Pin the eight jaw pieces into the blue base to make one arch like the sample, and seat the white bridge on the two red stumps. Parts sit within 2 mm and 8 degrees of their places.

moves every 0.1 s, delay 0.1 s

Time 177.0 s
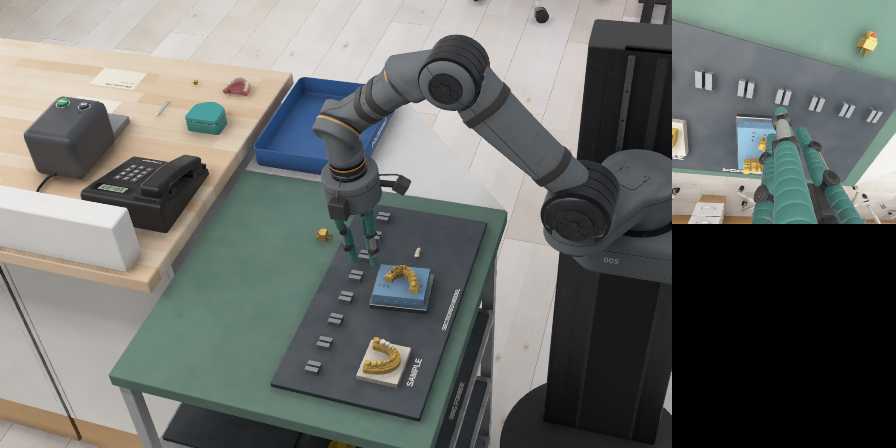C542 R488799556508600500447504585032e529692537

R483503521503545499500
R483503521504545498500
R484502521504545498500
R483503522504545498500
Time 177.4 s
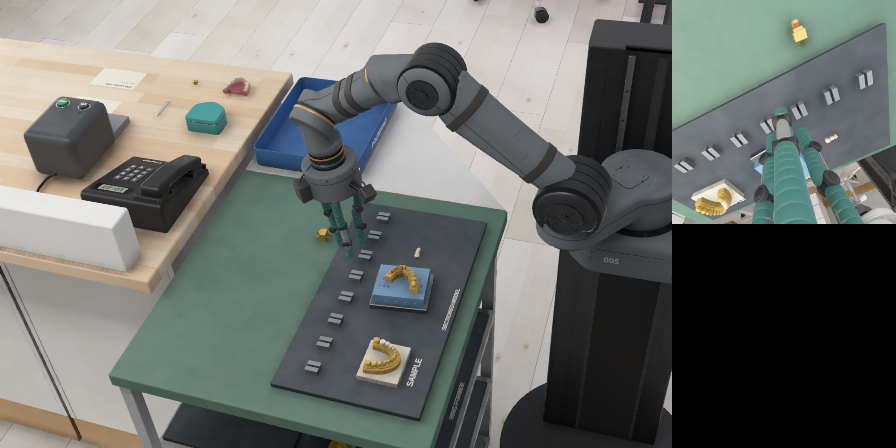C542 R481800566512599498514500599032e522699545

R483503522504545498500
R483503521505545497500
R483503521505545497500
R483503521506545497500
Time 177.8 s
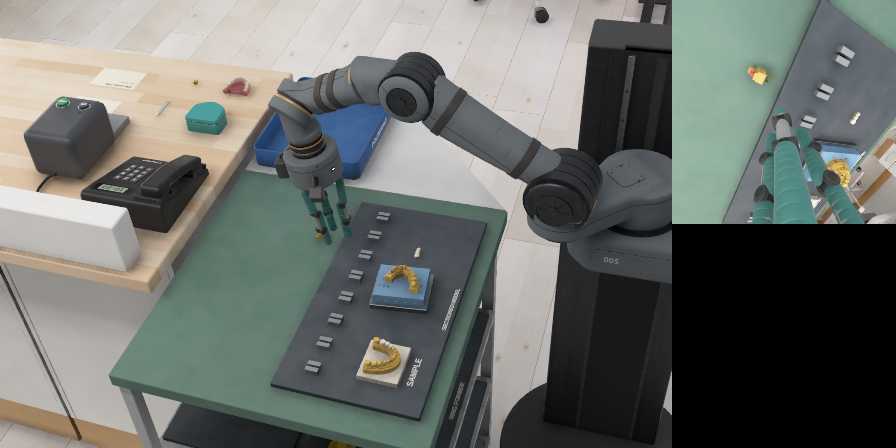C542 R474801575515599496574492567032e514708554

R483503522506545496500
R483503521506544496500
R483504522507544496500
R484504520507542496500
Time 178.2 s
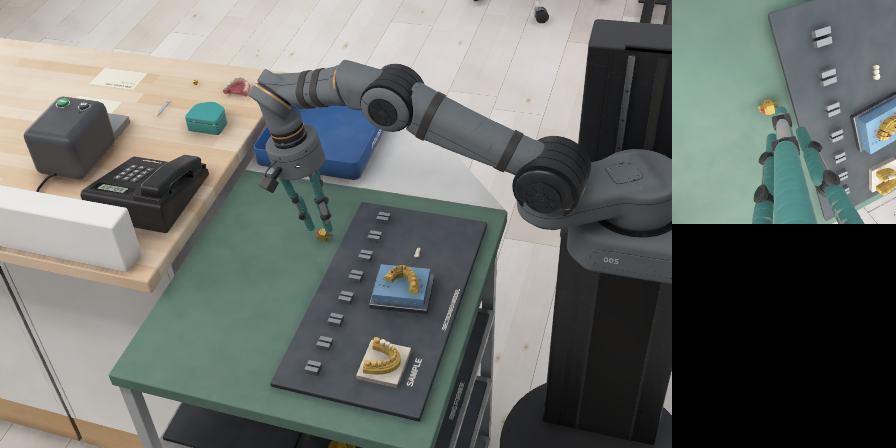C542 R467802585519598493598482504032e507719564

R489507514505530498500
R495510508503517499500
R498506502501507500500
hold
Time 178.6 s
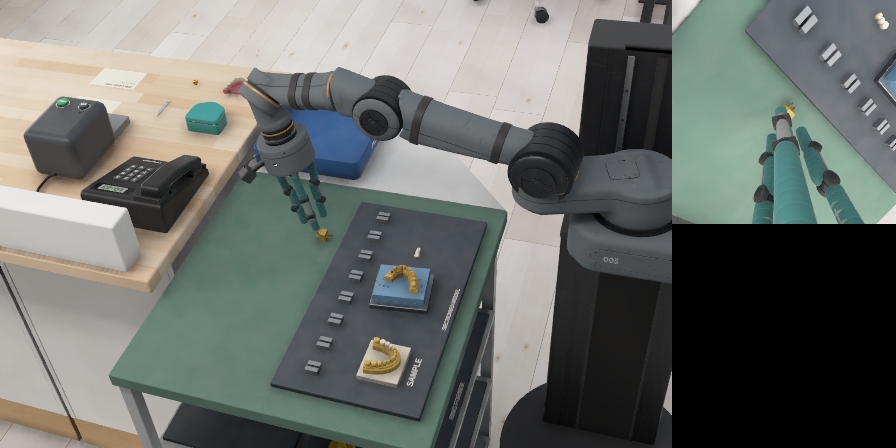C542 R463805590520598492591478464032e502730573

hold
hold
R501505500
R502511499500499499500
